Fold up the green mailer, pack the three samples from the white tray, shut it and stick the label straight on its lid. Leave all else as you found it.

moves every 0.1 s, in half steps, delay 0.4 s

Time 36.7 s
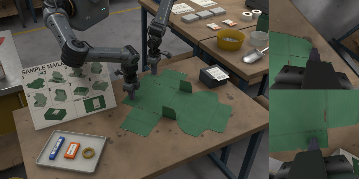C538 R490749549504600508453509412000e434649503 L523751610501600501547499588000e548641665

L490464482e500472494
Re507502504 L486462475
L482460468
L480462460495502504500
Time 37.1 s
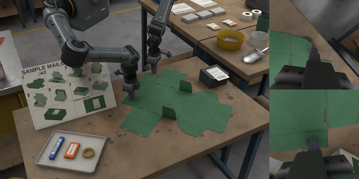C538 R490749549504600508454509412000e434649502 L523749610501600501547498588000e548640665

L476470455491502505500
L472480448490500503500
L469488445492500502500
L468498441493500504500
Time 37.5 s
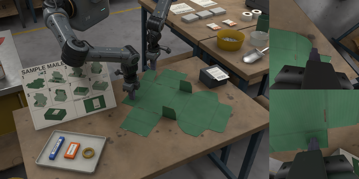C538 R490749549504600508454509412000e434649502 L521739606501600502547498588000e547632662

R498506499 L467512439493500504500
R497474497500502500500 L468530443493500504500
R498436494502500499500 L473544450493500504500
R502416493501492498500 L478554461494500502500
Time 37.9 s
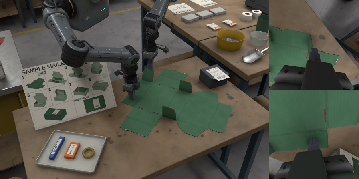C538 R490749549504600509454510412000e434649502 L515735595498600496547504588000e545633655

R507424496501484496500 L486554475494500502500
R516454504500476494500e499470498 L495534489
R521484508500468492500e509484503 L499512498
R526498511502464491500e509494503
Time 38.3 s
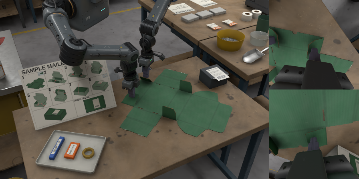C538 R490740548505599509454511412000e431643500 L508742583495600491547510588000e542641646

R526504509502464491500e512502505 L501494502
R531508512500454487500e514502506 L504460507
R538512516500446485500e517504508 L505430511501500498510e507444510
R542514517499442484500e519504509 L507422517499500490508e507440508
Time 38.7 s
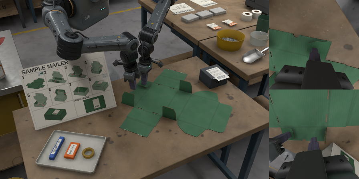C538 R493731549508599511474513404000e432639501 L507748580494599490547512588000e541644645

R541514517501438483500e522500510 L506432519497500482514
R539514518501438483500e517504509 L501460523492498473500
R541514517501438483500e525506513 L499482525490498467523
R541514517501438483500 L498494528489498462500
